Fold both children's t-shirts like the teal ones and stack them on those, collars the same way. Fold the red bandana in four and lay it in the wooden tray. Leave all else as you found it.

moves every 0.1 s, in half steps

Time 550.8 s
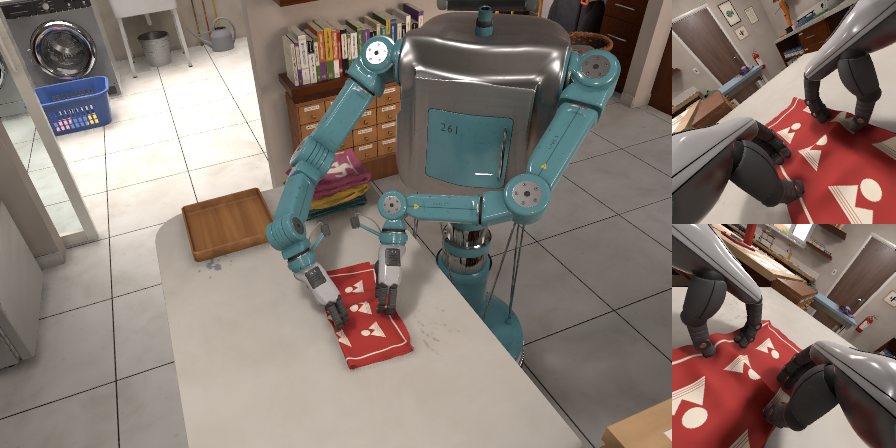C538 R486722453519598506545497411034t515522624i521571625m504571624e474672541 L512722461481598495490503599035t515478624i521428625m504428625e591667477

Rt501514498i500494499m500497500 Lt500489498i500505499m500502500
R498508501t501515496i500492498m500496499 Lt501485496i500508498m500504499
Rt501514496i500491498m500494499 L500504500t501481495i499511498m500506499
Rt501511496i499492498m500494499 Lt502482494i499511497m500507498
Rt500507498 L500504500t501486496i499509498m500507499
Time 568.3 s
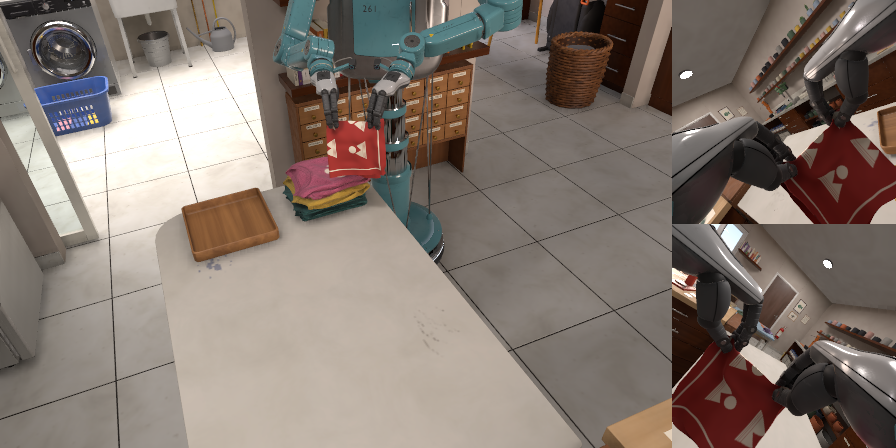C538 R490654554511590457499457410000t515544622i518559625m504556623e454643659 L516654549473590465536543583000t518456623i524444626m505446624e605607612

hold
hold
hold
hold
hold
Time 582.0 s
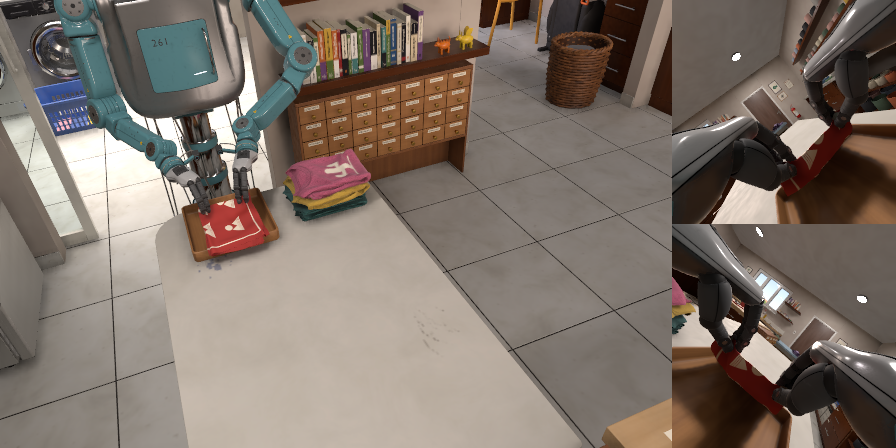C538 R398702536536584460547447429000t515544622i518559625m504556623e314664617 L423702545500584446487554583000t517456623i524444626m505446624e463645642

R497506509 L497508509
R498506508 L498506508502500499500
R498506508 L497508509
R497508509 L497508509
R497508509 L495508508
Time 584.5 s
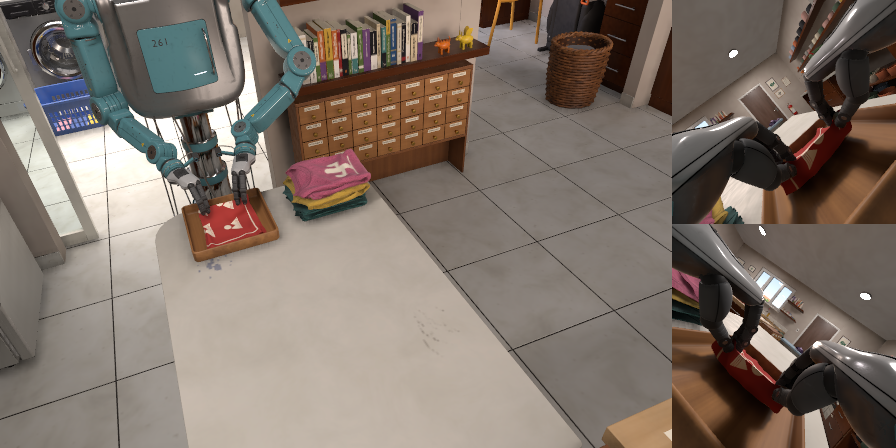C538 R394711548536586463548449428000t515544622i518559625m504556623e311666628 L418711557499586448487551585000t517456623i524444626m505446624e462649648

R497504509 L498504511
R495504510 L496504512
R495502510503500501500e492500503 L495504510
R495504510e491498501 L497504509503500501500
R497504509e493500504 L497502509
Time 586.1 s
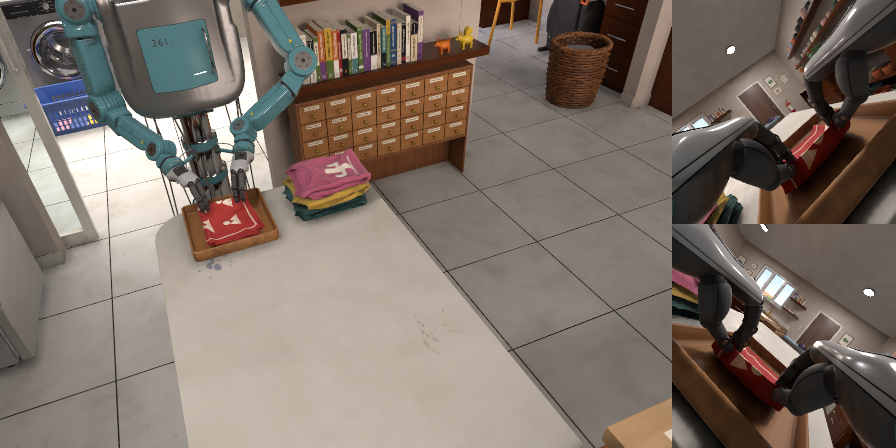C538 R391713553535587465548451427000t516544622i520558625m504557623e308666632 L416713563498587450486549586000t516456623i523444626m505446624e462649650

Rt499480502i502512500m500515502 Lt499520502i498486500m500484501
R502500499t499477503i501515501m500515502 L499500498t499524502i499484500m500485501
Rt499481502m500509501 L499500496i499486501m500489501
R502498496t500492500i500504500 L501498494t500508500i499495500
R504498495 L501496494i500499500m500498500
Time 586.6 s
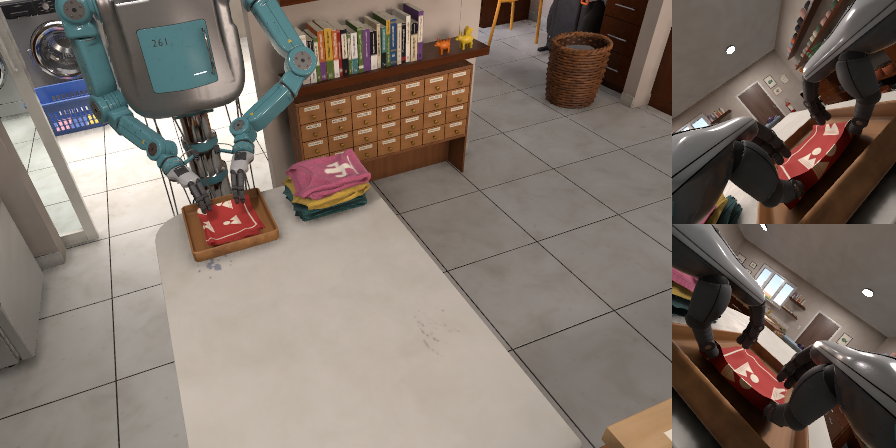C538 R392713553534587464548451427036t515522624i521572625m504572625e309666632 L416713562498587450486549586036t515479624i521428625m505428625e462649650

R504498495
R504498495 L499496496
R502496496 L501496494
R502496496 L500496493
R504496495 L501498494502500499500
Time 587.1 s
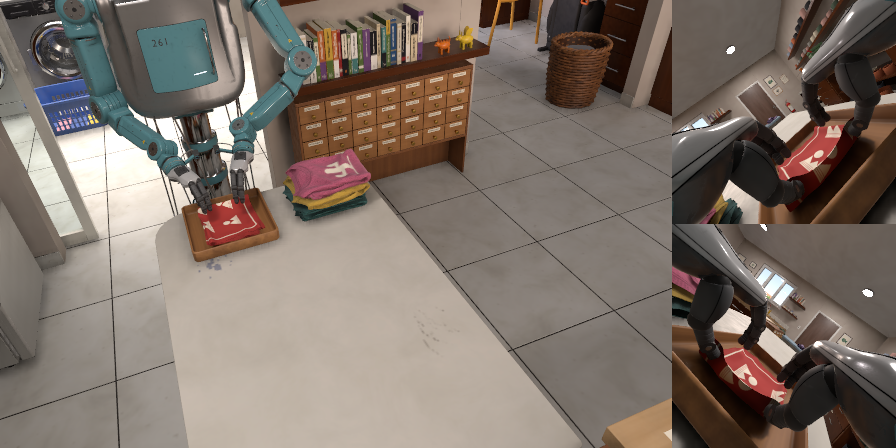C538 R393712551534587464548451427036t515521624i521572625m504572625e310666631 L416712561498587450486549586036t515479624i521428625m505428625e462649649

L501498494
R500498500 L500498500
R499496506 L497498507
R497496509 L496496512
R495496515 L494494513
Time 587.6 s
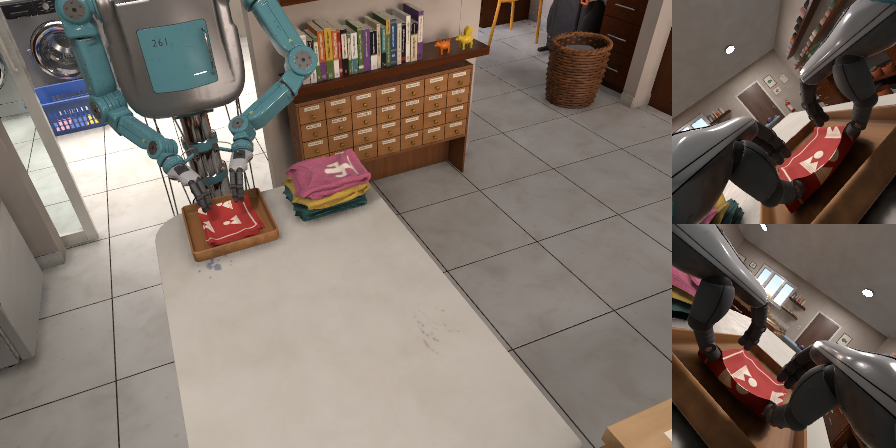C538 R392712552534587464548451427036t515521624i521572625m504572625e309666631 L416711562499587451486549586036t515479624i521428625m505428625e463649649

R494492516 L495492515
R492490517 L494492516
R494490516 L495490518
R495490515 L494488516
R495488515 L494488513
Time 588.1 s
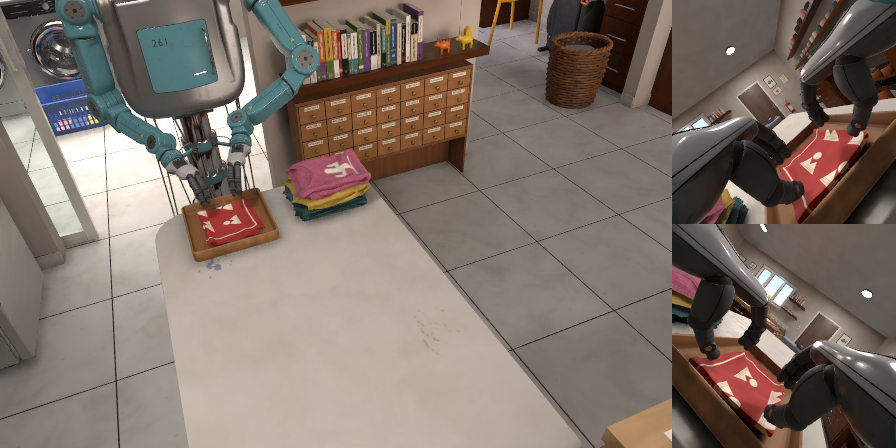C538 R391709557534587464548451427036t515521624i521572625m504572625e307666635 L414709566499587451486549586036t515479624i521428625m505428625e464649652

R494486513 L496486512
R496484512 L496484512
R497482509 L495484510
R497482509 L497482509
R497482509 L497480509e509492499
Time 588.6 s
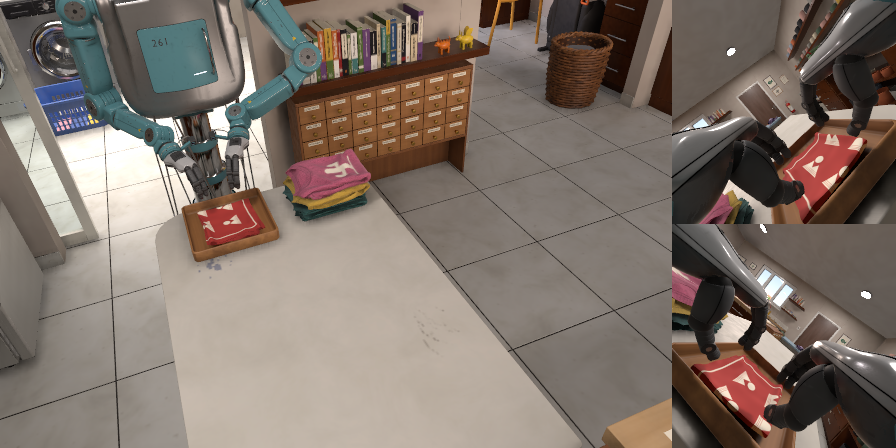C538 R390704560534587464548451427036t515521624i521572625m504572625e304666637 L413704569499587451486548586036t515479624i521428625m505428625e466648653

R497482507 L497482507
R499482506 L498484504
R498488504 L499488503
R499490503 L501490502
hold
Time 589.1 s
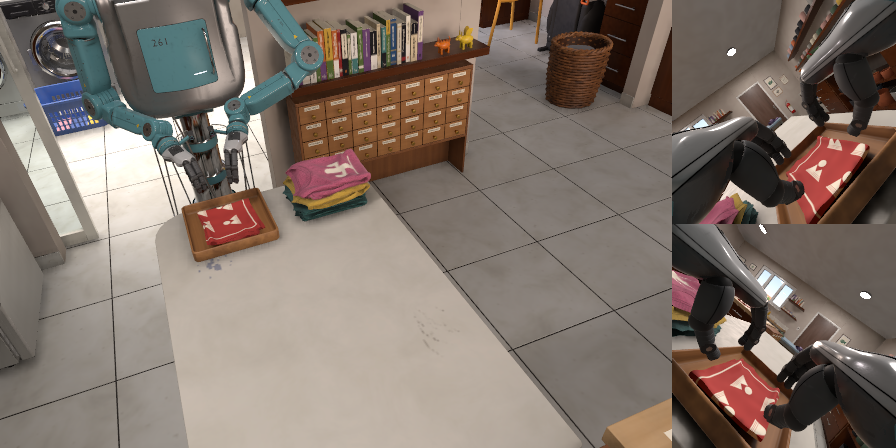C538 R389701561535587464548451427036t515521624i521572625m504572625e302665637 L413701570499587451486549586036t515479624i521428625m505428625e468647653

hold
hold
R496496498t500494500i500506500m500506500 L501496502t500506500i500494500m500494500
R495490496501502502500t500488500i500512500m500511500 L504490502501498502500t500511500i500489500m500488500
R492484495t500484500i500516500m500516500 L508484502503498501500t500516500i500484500m500484500
R490480495504502502500t500482500i500518500m500517500 L511480502504500499500t500518500i500483500m500483500
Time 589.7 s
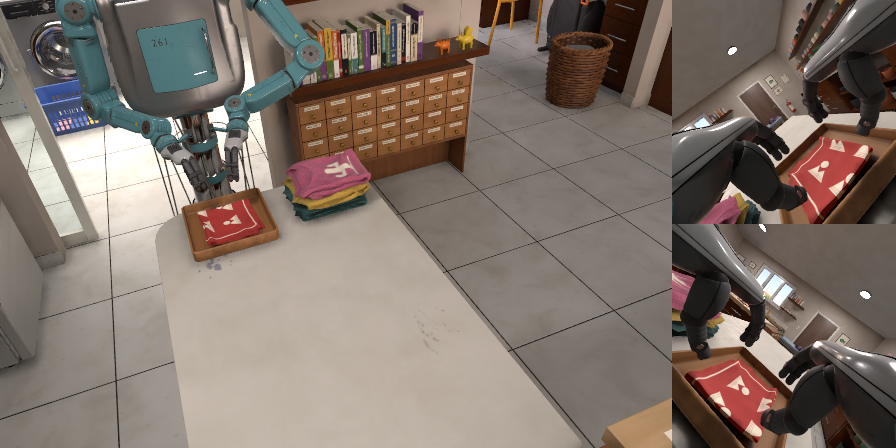C538 R388699560533587465547452426057t515511624i521583625m504583626e301665637 L414699570499587452485548587057t515489624i521417626m504417625e469646654

R487476494504502502500t500482500i500518500m500518500 L516476502504500499500t500518500i500482500m500483500
R486472493503502505500t501486500i500516499m500517500 L518472502504498499500t500515500i500484499m500483500
R482466490503502505500t500488499i500510499m500512500 L521466503506498498500t500512499m500488500
R481462489505502504500i500505499 L522464505509498499500i500495499e526474495
R481464489506502506500 L522464505507498500500e526472495
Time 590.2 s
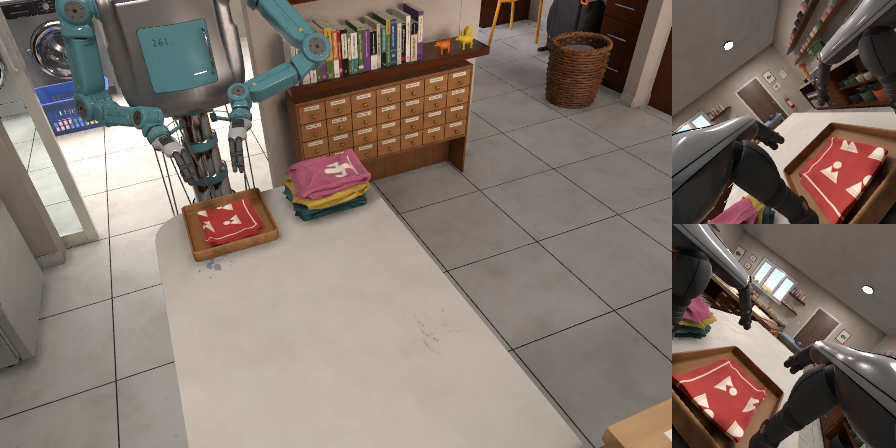C538 R384691558530590467548456424096t515489623i521606624m504606626e297665632 L419691571500590456485543589096t515511623i521395624m504394625e474641654

R481464489506504506500 L522464505507498500500
R479462490504504507500 L522462505506498498500
R479462490504502507500e489496472 L522462505506498498500
R481462489506502506500e489496469 L524462504509498499500
R481462489506502506500 L524462504509498499500
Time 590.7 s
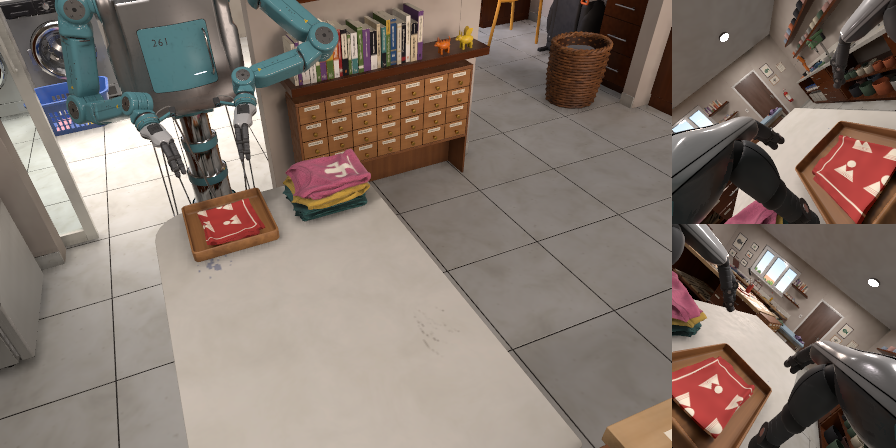C538 R378682556524593471548463421096t515488623i521606624m504606626e294664625 L424681573501593462483537591096t515512623i521396625m504394625e480634654

R481462489503504505500 L524462504507498500500
R479462490503504505500 L522464505506498498500
R479462490506502506500 L522462505506498498500
R481462489506502506500 L522462505507498500500
R481462489506502506500 L523462502507498500500
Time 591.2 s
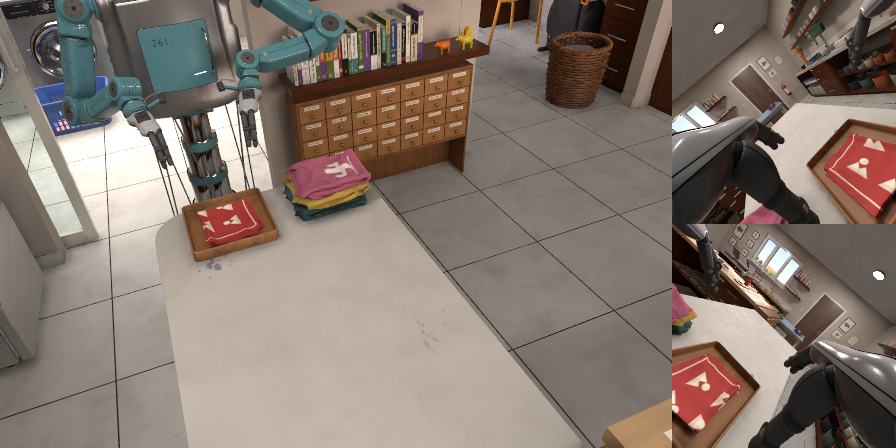C538 R373672553519595475548468418096t515488623i521606624m504606626e294663619 L430671574502595468482532593096t515512623i521396625m504394625e485627655

R482464490506502506500 L524464504509498499500e518466498
R482466490503502505500 L521466503e518466498
R483468492503504505500 L519470504506500498500e514472500
R486474493 L515474505506500498500
R488478493504502502500 L514478503504498499500
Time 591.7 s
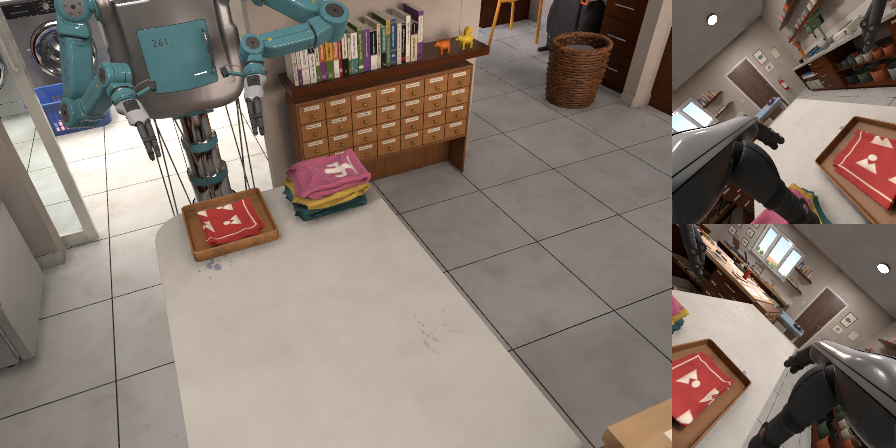C538 R368663551515596478547473416096t515488623i521606624m504606626e296662612 L436663576503596474481526595096t515512623i521396625m504394625e489620655

R491484494 L510484501
R493488497502500503500 L507488500503500501500
R496494498
hold
L500500500
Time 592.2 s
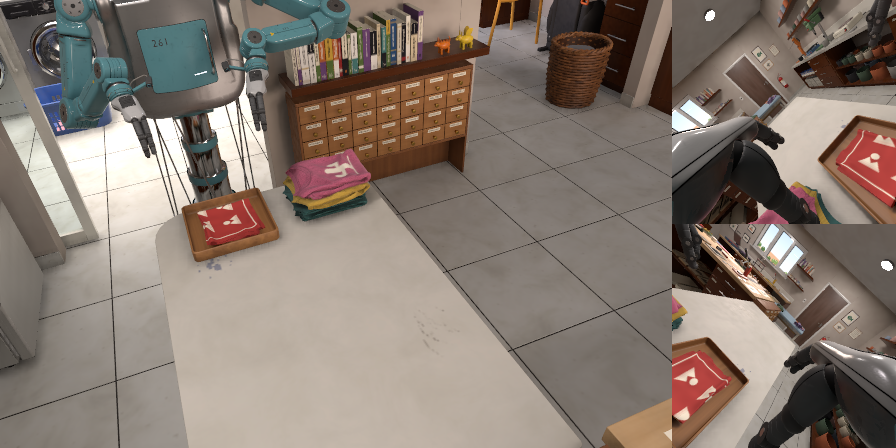C538 R367660550513597479547476415096t515488623i521606624m504606626e296661609 L437661576503597476481524595096t515512623i521396625m504394625e490618655

hold
hold
hold
hold
hold
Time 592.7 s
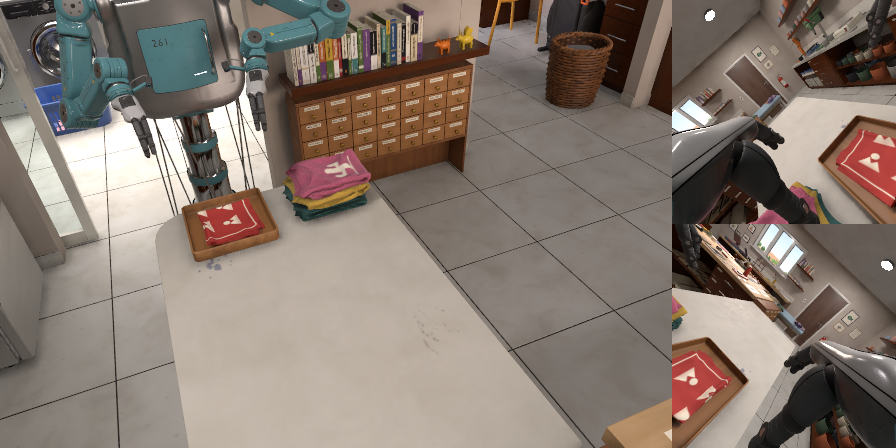C538 R367660550513597479547476415096t515488623i521606624m504606626e296661609 L437660576503597476481524595096t515512623i521396625m504394625e490618655

hold
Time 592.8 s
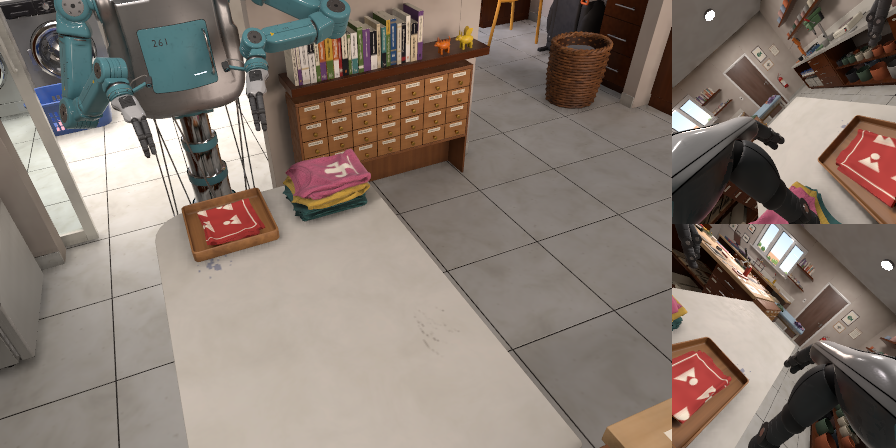C538 R367660550513597479547476415096t515488623i521606624m504606626e296661609 L437660576503597476481524595096t515512623i521396625m504394625e490618655

hold
hold
hold
hold
hold
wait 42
done
